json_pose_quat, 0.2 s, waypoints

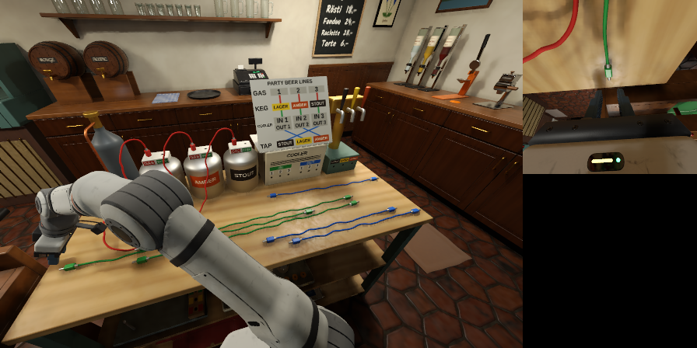R 442 643 878, -2 51 -86, -100 -4 0, 27. Base. Camera 8 129 1396, 78 -20 -60, -24 -97 0
{"arm": {"position": [0.442, 0.643, 0.878], "rotation": [0.182, -0.696, 0.668, 0.189], "gripper": 0.027}, "base": [0.000, 0.000, 0.000]}

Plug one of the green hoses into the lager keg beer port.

{"arm": {"position": [0.442, 0.645, 0.870], "rotation": [0.182, -0.696, 0.669, 0.188]}}
